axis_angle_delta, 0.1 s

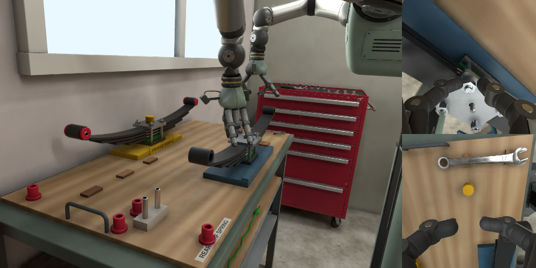R 457 -299 188, -1 -1 -100, -100 0 1, 23, tips 0 -21 128, 23 98 133, 0 20 131, -23 102 129. L 411 134 114, -5 -6 -100, 61 -79 2, 16, tips 0 19 145, 23 -94 137, 0 -14 145, -23 -94 137. Base. Camera 150 967 343, 38 -89 -26, -91 -41 5

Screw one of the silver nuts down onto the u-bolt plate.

right position: 0.0 0.0 0.0; thumb: 0.0 -0.1 0.0; index: 0.0 0.4 -0.4; middle: 0.0 0.0 0.0; ring: 0.0 0.0 0.0
left position: -0.4 -0.2 -0.1; rotation: -0.06 -0.05 -1.00 27.1; gripper: 0.0; thumb: 0.0 -0.7 -0.2; index: 0.0 0.0 0.0; middle: 0.0 0.5 -0.1; ring: 0.0 0.0 0.0
base: 0.0 0.0 0.0
